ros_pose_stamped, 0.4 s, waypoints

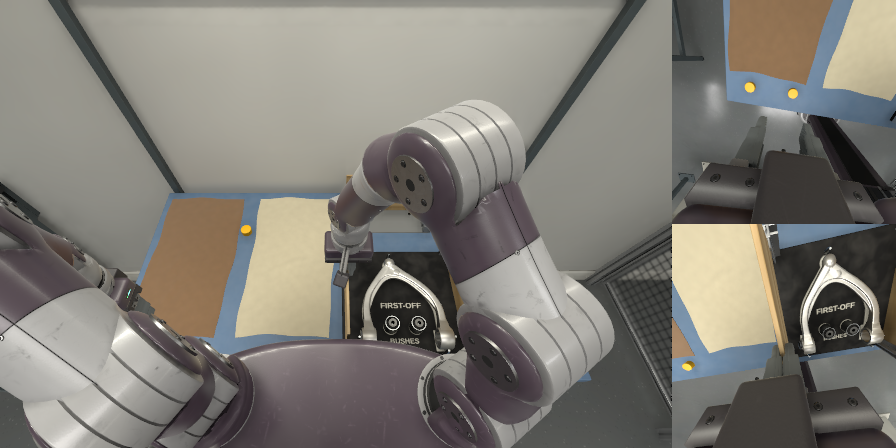R 332 -24 238, 1 0 -100, 0 -100 0, 5. L 217 405 267, 0 0 -100, 0 -100 0, 48. Base. Head 0 56. Camera 12 2 892, 56 0 -83, 0 -100 0
right_pose: {position: {x: 0.3325, y: -0.0239, z: 0.2382}, orientation: {x: 1.000, y: 0.001, z: 0.004, w: 0.000}}
right_gripper: {position: 0.0052}
left_pose: {position: {x: 0.2167, y: 0.4054, z: 0.2674}, orientation: {x: -1.000, y: 0.002, z: 0.002, w: 0.000}}
left_gripper: {position: 0.0479}
base: {forward: 0.0000, left: 0.0000, turn_left: 0.000}
head: {pan: 0.000, tilt: 0.977}

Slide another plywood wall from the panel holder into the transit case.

right_pose: {position: {x: 0.3323, y: -0.0238, z: 0.2281}, orientation: {x: 1.000, y: 0.001, z: 0.004, w: 0.000}}
right_gripper: {position: 0.0003}
left_pose: {position: {x: 0.2166, y: 0.4054, z: 0.2674}, orientation: {x: -1.000, y: 0.002, z: 0.002, w: 0.001}}
base: {forward: -0.0002, left: 0.0000, turn_left: 0.000}
